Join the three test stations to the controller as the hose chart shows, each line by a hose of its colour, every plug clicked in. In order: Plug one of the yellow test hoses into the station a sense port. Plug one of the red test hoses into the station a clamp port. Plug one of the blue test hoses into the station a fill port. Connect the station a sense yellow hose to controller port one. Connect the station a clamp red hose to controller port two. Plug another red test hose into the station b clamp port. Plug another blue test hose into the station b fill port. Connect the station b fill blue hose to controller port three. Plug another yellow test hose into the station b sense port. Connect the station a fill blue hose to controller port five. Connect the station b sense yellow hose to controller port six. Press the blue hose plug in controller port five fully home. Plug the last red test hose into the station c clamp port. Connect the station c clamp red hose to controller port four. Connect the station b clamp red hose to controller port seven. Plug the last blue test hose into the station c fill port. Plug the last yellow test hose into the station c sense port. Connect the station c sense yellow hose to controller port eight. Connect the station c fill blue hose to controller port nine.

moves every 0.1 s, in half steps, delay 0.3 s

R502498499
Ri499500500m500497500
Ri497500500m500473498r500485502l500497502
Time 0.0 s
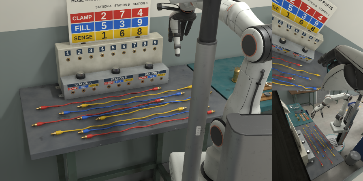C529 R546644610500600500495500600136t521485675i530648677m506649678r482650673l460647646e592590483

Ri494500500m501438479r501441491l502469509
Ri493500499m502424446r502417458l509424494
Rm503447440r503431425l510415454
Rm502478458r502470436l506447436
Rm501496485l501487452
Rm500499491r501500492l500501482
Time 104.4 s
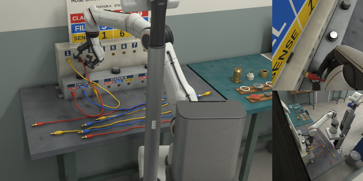C529 R435690656433574504572564527008t524546655i525589657m509562605r486557594l469556585e523618562

R503498497500502500500i500494500
Rt500503500i500494500
Rt500503499i501494499
R502496499t500504500i500500499
Rt500502498i500495497r500500499
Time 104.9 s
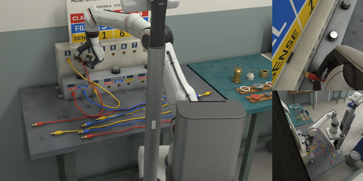C529 R435690656433574504572564526000t525551655i526581658m509562605r486557594l469556585e523618562

Rt501509495i502488494m500500497r500501497l501500497
Rt502515492i504481490m500499495r500500496l501501496
Rt502518491i504481489m500500495r500500496
R500496500m500500495r500500496l501501496
R497496508501498502500i504482489m500500496r500500496
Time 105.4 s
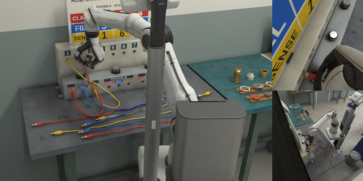C529 R435690656433574505573564526000t524553654i526578657m509562604r486557593l470556584e523618562

R493496517m500500496r500501496l501501497
R492494521t503518491m500500496r500501496l500501497
R489494523503498500500m500500496r500501496l500501497
R492494518m500500496r500501496l500501497
R495494515
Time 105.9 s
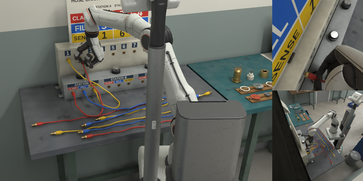C529 R434690657433574504572564526000t524554654i526577657m509562596r486557586l470557578e522619563

Rm500501497r499501497l500501497
hold
Rm500502498r499502498
hold
R498496510
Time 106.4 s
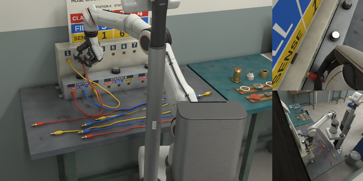C529 R433690658433574505572564526000t523555654i526578657m509562591r486559581l469559574e522620564

R506498498
R509498492
R509498492
R506498498
R501496502
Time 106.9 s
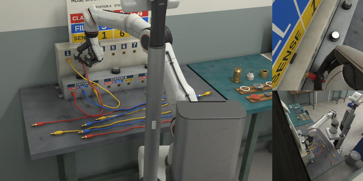C529 R434690658433574506572564527000t524555654i526577657m509564589r485560579l469560572e522619563

R500496506
hold
R501496502
R503496500
R504496499t503516492i504483490m500500501r500501500l500500501
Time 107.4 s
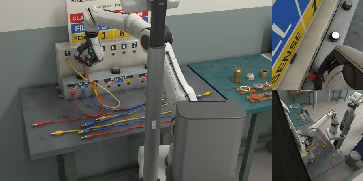C529 R434690658433574504572564527000t524555654i526577657m509564589r485560579l469560572e522619564

Rt502507496i502493495m500499506r500499502l501498505
Rt501496500i500505499m500498513r500498509l502496507
Rt501491501i499510500m500499509r500498507l501497510
Rt500491501i498511500r500499505
R503498497t500494501i499507501m500500503r500500503l500500505
Rt500499500i500502500r500500503
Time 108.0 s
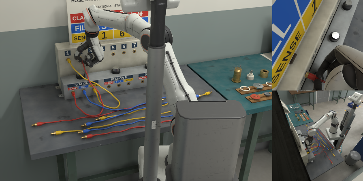C529 R434690658433574505572564527000t524553654i526578656m509562595r486559583l469557577e523619563

Ri500499500m500500503r500500503
Rm499500503r500500503
hold
Rm500500502r500499502
hold
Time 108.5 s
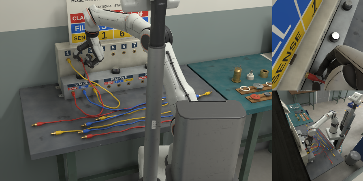C529 R434690658433574505572564527008t524545655i525588657m509562603r486558591l469556585e523619563

hold
R512488492
R524480487500502500500t500499500
R540476481500506497500
R550484478502512493500
R560500474505522490500
